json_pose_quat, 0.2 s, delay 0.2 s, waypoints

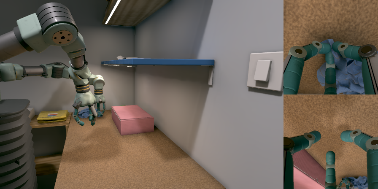R 470 -54 116, 13 11 -99, -50 86 3, 39, tips 0 -28 147, 24 14 146, -24 14 146. L 602 351 24, -1 0 -100, -91 -42 1, 1, tips 0 11 144, 6 -5 143, -6 -4 142. Base. Camera 355 -887 385, 42 89 -17, 90 -43 1
{"right": {"position": [0.470, -0.054, 0.116], "rotation": [0.076, -0.258, 0.962, 0.038], "gripper": 0.039, "thumb": [0.000, -0.028, 0.147], "index": [0.024, 0.014, 0.146], "middle": [-0.024, 0.014, 0.146]}, "left": {"position": [0.602, 0.351, 0.024], "rotation": [0.001, 0.843, -0.538, -0.004], "gripper": 0.001, "thumb": [0.000, 0.011, 0.144], "index": [0.006, -0.005, 0.143], "middle": [-0.006, -0.004, 0.142]}, "base": [0.000, 0.000, 0.000]}

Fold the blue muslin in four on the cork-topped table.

{"right": {"position": [0.469, -0.054, 0.116], "rotation": [0.076, -0.259, 0.962, 0.038], "thumb": [0.000, -0.027, 0.147], "index": [0.023, 0.014, 0.146]}, "left": {"position": [0.592, 0.294, 0.027], "rotation": [0.005, 0.827, -0.562, 0.000], "gripper": 0.008, "thumb": [0.000, -0.006, 0.134], "index": [-0.013, 0.007, 0.127], "middle": [0.013, 0.008, 0.128]}, "base": [0.001, 0.000, 0.000]}
